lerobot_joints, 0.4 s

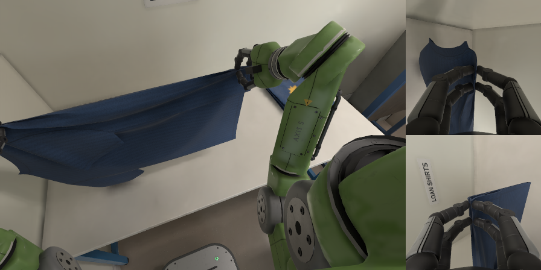R joints 23 -34 96 95 148 136 -60, 484 -285 464, 79 0 -62, -62 0 -79, 1, tips 18 -12 146, 18 5 142, -18 7 143, -18 -10 145. L joints 29 -16 79 103 140 153 -72, 482 312 465, 79 1 -61, 61 0 79, 0, tips 18 10 145, 18 -6 143, -18 -6 143, -18 9 145. Torso joints 753. Base. Head -20 54. Camera 100 -25 789, 55 -20 -81, -34 -94 0
{"right_j1.pos": 23.3, "right_j2.pos": -33.9, "right_j3.pos": 96.0, "right_j4.pos": 95.2, "right_j5.pos": 148.0, "right_j6.pos": 135.8, "right_j7.pos": -60.2, "right_grip.pos": 1, "right_thumb_x.pos": 18.1, "right_thumb_y.pos": -12.0, "right_thumb_z.pos": 146.1, "right_index_x.pos": 18.4, "right_index_y.pos": 5.2, "right_index_z.pos": 142.4, "right_middle_x.pos": -18.4, "right_middle_y.pos": 6.9, "right_middle_z.pos": 143.0, "right_ring_x.pos": -18.4, "right_ring_y.pos": -9.6, "right_ring_z.pos": 145.0, "left_j1.pos": 29.1, "left_j2.pos": -15.7, "left_j3.pos": 78.7, "left_j4.pos": 102.6, "left_j5.pos": 140.0, "left_j6.pos": 153.5, "left_j7.pos": -72.5, "left_grip.pos": 0, "left_thumb_x.pos": 18.4, "left_thumb_y.pos": 10.0, "left_thumb_z.pos": 144.9, "left_index_x.pos": 18.4, "left_index_y.pos": -6.3, "left_index_z.pos": 143.4, "left_middle_x.pos": -18.4, "left_middle_y.pos": -6.5, "left_middle_z.pos": 143.4, "left_ring_x.pos": -18.4, "left_ring_y.pos": 9.0, "left_ring_z.pos": 145.1, "t1.pos": 752.5, "forward.pos": 0.0, "left.pos": 0.0, "turn_left.pos": 0.0, "pan.pos": -20.1, "tilt.pos": 54.4}

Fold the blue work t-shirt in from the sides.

{"right_j1.pos": 26.0, "right_j2.pos": -26.9, "right_j3.pos": 96.4, "right_j4.pos": 97.1, "right_j5.pos": 149.2, "right_j6.pos": 140.1, "right_j7.pos": -60.4, "right_grip.pos": 0, "right_thumb_x.pos": 18.1, "right_thumb_y.pos": 13.0, "right_thumb_z.pos": 132.1, "right_index_x.pos": 18.4, "right_index_y.pos": -20.9, "right_index_z.pos": 125.8, "right_middle_x.pos": -18.4, "right_middle_y.pos": -20.3, "right_middle_z.pos": 126.1, "right_ring_x.pos": -18.4, "right_ring_y.pos": 21.2, "right_ring_z.pos": 125.1, "left_j1.pos": 32.4, "left_j2.pos": -10.6, "left_j3.pos": 81.6, "left_j4.pos": 102.5, "left_j5.pos": 143.3, "left_j6.pos": 155.9, "left_j7.pos": -70.9, "left_grip.pos": 0, "left_thumb_x.pos": 18.4, "left_thumb_y.pos": -11.0, "left_thumb_z.pos": 133.4, "left_index_x.pos": 18.4, "left_index_y.pos": 22.0, "left_index_z.pos": 125.8, "left_middle_x.pos": -18.4, "left_middle_y.pos": 21.4, "left_middle_z.pos": 125.8, "left_ring_x.pos": -18.4, "left_ring_y.pos": -22.8, "left_ring_z.pos": 125.2, "t1.pos": 752.5, "forward.pos": 0.1, "left.pos": 0.0, "turn_left.pos": 0.0, "pan.pos": -20.1, "tilt.pos": 54.4}
